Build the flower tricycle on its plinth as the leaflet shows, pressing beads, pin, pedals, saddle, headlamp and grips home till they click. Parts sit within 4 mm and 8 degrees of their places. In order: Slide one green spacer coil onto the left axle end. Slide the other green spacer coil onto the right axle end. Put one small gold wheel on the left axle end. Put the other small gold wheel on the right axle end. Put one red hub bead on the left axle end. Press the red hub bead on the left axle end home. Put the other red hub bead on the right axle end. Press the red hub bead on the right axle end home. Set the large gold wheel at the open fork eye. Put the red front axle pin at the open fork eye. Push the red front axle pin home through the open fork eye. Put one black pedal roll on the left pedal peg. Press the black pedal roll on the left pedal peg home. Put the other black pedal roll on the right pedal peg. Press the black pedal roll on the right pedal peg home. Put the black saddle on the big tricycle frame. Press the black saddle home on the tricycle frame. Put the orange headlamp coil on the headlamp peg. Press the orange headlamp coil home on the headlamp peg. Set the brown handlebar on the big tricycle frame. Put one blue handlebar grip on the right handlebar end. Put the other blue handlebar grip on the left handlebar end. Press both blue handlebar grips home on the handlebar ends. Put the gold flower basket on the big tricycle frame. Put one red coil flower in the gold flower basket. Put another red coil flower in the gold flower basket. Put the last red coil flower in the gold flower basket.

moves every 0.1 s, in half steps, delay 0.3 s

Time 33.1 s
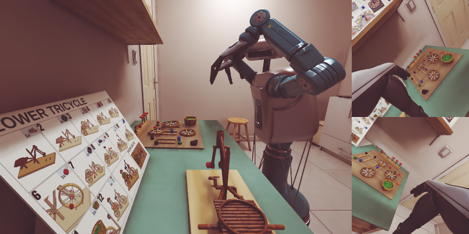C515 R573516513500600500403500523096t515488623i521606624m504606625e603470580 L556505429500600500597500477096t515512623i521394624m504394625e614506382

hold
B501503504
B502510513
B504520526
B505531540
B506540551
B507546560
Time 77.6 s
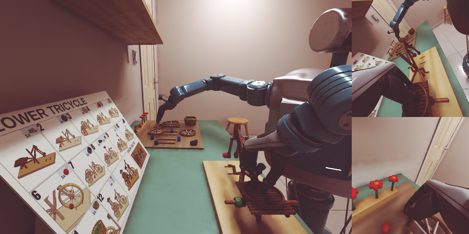C515 R473572493460591488470499595000t515540623i517551625m506544568e565515504 L545559325500600500548500413000t515462624i516444625m506456574e622528302

R504496502i500498499
R510492502t500498500i499503500m500500502
R521490507t500493501i499509501m500500505
R531488510t500491501i499512501m500500506
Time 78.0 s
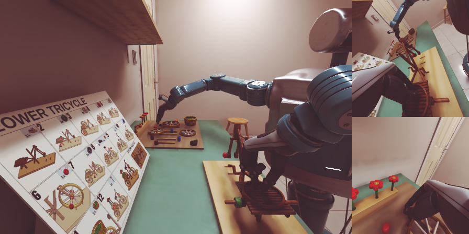C515 R473572493460591488470499595000t515540623i517551625m506544568e565515504 L545559325500600500548500413000t515463624i516444626m506456574e622528302

R536488512i499509500 Li499499500
R536492512
R526498510
R517500506t501500500
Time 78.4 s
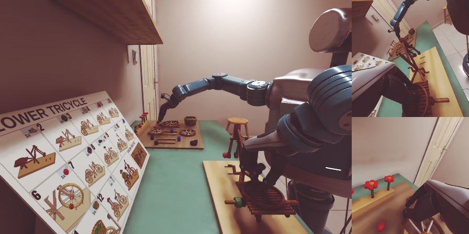C515 R477570494460591488470499595002t514534624i516558626m506544572e569513505 L545559325500600500548500413000t515463624i516444626m506456574e622528302

Li499499500
Rt500501500
R500500500t500501500 Li499498500
hold
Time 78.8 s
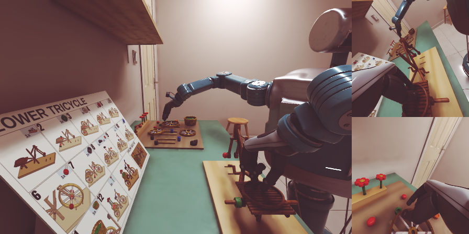C515 R483569496460591488470499595007t515531624i516563625m506544574e575512507 L545559325500600500548500413000t515463624i516444625m506456574e622528302

hold
hold
hold
R502500501
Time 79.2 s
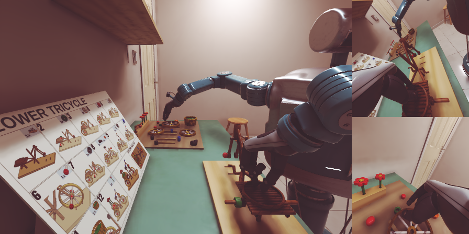C515 R483569496460591488470499595007t515532624i516563625m506544574e576512507 L545559325500600500548500413000t515463624i516443625m506456574e622528302

Li500500501
hold
hold
hold
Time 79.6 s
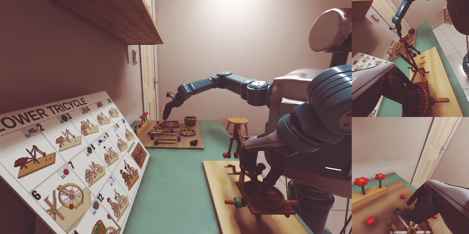C515 R483568496460591488470499595007t515532624i516563625m506544574e576512507 L545559325500600500548500413000t515463624i516443625m506456574e622528302

hold
R497500501500506496500
R493500501501512489500 Li500499500
R488502501501520483500
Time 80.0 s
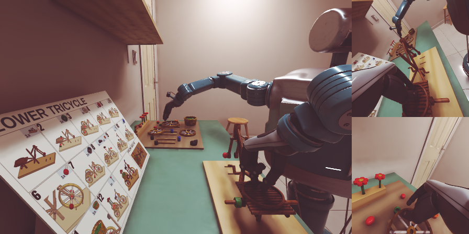C515 R483568496460591488470499595007t515532624i516563625m506544574e576511507 L545559325500600500548500413000t515463624i516444626m506456574e622528302

R486504502501526478500 Li500500499
R484506501502528477500
R484504501502530477500
R485504500503530475500
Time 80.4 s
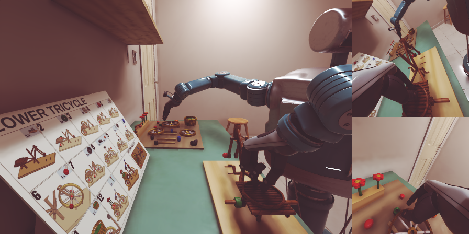C515 R482569497467594492481501598007t515532624i516563625m506544574e567512504 L545559325500600500548500413000t515463624i516443626m506456574e622528302

R484506501501528474500
R484506501502528477500
R486506502501528478500
R490512502501520483500
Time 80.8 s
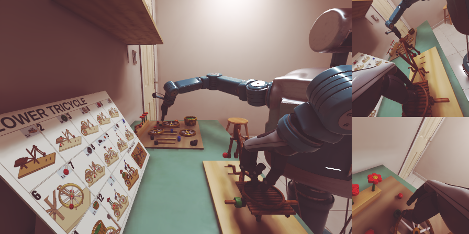C515 R480570497481598498500502600007t515532624i516563625m506544574e556514500 L545559325500600500548500413000t515462624i516444625m506456574e622528302

R493516501501512489500
R497516501502506496500
R498516499 Lt500501500
R500512500
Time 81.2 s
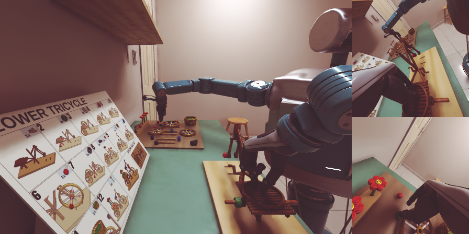C515 R477571498497600500519501598007t515532624i516563625m506544574e545519492 L545559325500600500548500413000t515462624i516444625m506456574e622528302

R500508500
R496508500501500498500
R489508499
R484508497
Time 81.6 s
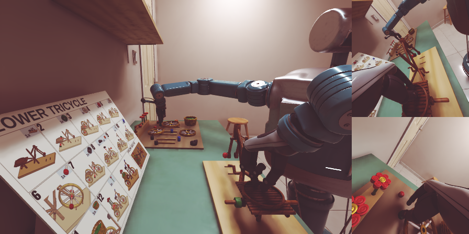C515 R477574498498600501521500598006t515532624i516563625m506544574e543520490 L545559325500600500548500413000t515462624i516444625m506456574e622528302

R482508496
R480510495t504499501
R479508497
R482508496t505498501
